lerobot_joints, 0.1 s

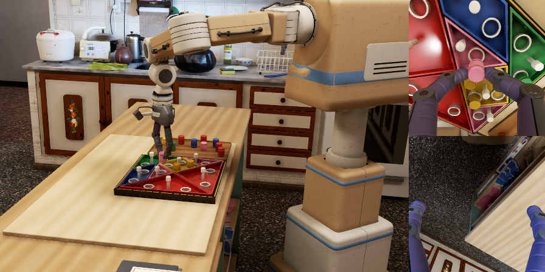R joints 124 1 -106 78 -84 36 74, 399 -89 1172, 0 0 -100, 0 100 0, 126, tips 0 -74 146, 0 74 147. L joints 91 103 -109 111 -73 -6 -80, 175 562 931, 1 -1 -100, 100 5 1, 17, tips 0 16 146, 0 -17 146. Torso joints 595. Base. Camera -1088 1093 1430, 84 -44 -31, -46 -89 3
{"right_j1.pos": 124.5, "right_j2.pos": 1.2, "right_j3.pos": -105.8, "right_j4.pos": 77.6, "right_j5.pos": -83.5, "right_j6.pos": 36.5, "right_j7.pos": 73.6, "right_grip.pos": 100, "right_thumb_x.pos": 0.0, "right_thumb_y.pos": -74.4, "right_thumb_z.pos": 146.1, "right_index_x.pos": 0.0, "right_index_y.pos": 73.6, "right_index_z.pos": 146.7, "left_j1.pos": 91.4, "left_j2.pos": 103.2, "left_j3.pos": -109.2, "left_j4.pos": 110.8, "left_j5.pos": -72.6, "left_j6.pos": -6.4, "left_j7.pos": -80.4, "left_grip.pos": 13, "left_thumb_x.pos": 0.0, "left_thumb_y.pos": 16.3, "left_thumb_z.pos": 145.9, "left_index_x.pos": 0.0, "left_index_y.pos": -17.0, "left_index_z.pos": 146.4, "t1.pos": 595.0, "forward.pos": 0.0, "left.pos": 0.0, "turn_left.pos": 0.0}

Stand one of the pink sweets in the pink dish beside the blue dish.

{"right_j1.pos": 124.5, "right_j2.pos": 1.2, "right_j3.pos": -105.9, "right_j4.pos": 77.6, "right_j5.pos": -83.5, "right_j6.pos": 36.4, "right_j7.pos": 73.7, "right_grip.pos": 100, "right_thumb_x.pos": 0.0, "right_thumb_y.pos": -74.4, "right_thumb_z.pos": 146.1, "right_index_x.pos": 0.0, "right_index_y.pos": 73.6, "right_index_z.pos": 146.7, "left_j1.pos": 89.4, "left_j2.pos": 101.5, "left_j3.pos": -112.8, "left_j4.pos": 108.8, "left_j5.pos": -67.4, "left_j6.pos": -7.5, "left_j7.pos": -80.8, "left_grip.pos": 2, "left_thumb_x.pos": 0.0, "left_thumb_y.pos": 7.8, "left_thumb_z.pos": 142.0, "left_index_x.pos": 0.0, "left_index_y.pos": -4.0, "left_index_z.pos": 141.7, "t1.pos": 595.0, "forward.pos": -0.1, "left.pos": 0.1, "turn_left.pos": 0.0}
